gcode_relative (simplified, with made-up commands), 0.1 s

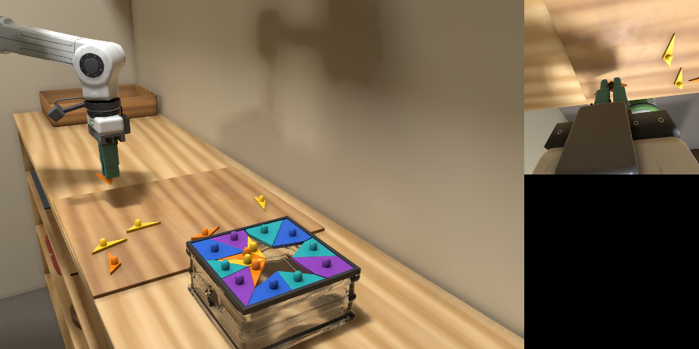R 626 173 90, 0 0 -100, 3 -100 0, 11. Base. Camera 423 -757 440, 49 79 -37, 85 -52 2

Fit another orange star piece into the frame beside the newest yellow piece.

G91 G1 X7.8 Y-26.2 Z7.5 A0.0 B0.0 C-0.9 S0.5
